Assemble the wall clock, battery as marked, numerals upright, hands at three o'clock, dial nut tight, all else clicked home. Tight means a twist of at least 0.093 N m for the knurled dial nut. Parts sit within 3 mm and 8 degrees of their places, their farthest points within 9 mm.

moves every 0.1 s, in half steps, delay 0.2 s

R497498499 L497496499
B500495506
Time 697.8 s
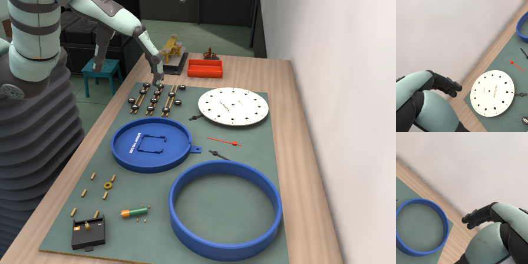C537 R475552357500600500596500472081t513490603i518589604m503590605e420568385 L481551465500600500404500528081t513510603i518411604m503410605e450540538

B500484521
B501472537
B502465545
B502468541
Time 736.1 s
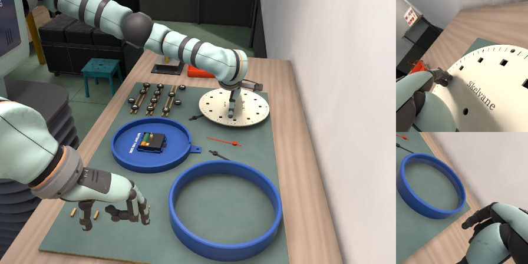C537 R473595322500600500599500512048t513498605i512581605m505537562e386536285 L532624449500600501479501402081t513531589i518390590m503389591e462573464

L496462503m501500500
L496454503t499500499m501499499
L496450503
L496452503m500499499
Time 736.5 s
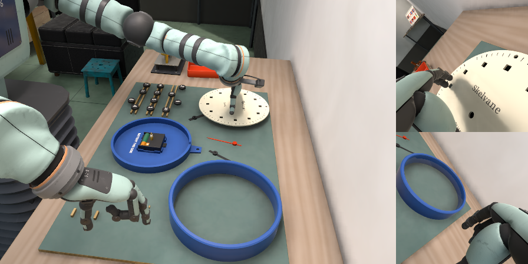C537 R473595322500600500599500512048t513498605i512581605m505537562e385536285 L532619449500600501480501402081t513531589i518390590m503391592e463572466

L496470503m500499499
hold
hold
hold
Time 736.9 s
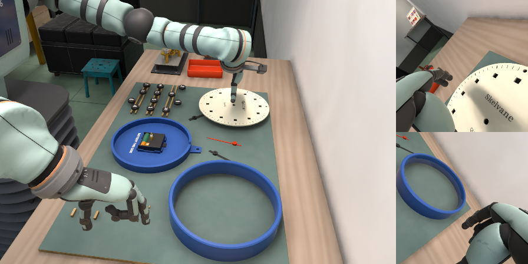C537 R473595322500600500599500512048t513498605i512581605m505537562e385536285 L532612449500600501480501402081t513531589i518390590m503390591e463571466

L494496503
hold
Lt501500501i500501501m500501501
Lt500496505i498505506m500513505
Lt502490509i496511509m500550502
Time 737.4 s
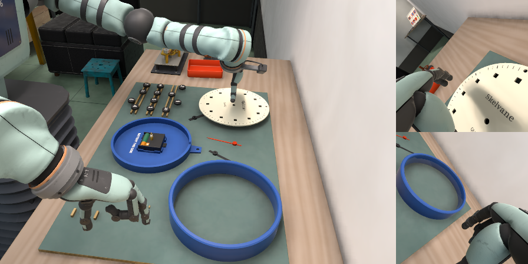C537 R473595322500600500599500512048t513498605i512581605m505537562e385536285 L532612449500600501480501402081t513531589i518390590m503389591e463571467

Lt501484512i496519512m501568482
Lt502483510i497516509m502558468
Li498511506m502529471
Lt499493503
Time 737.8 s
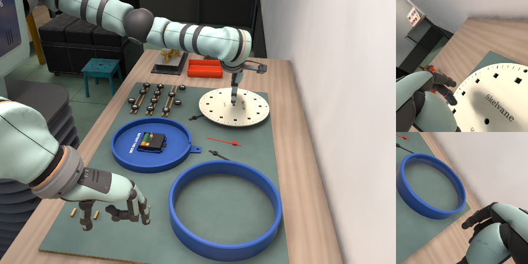C537 R473595322500600500599500512048t513498605i512581605m505537562e385536285 L532612449500600501480501402075t514518600i514406601m504454580e463571466

Lm500502494
hold
hold
Rt500498500i500503500 Lm500501499
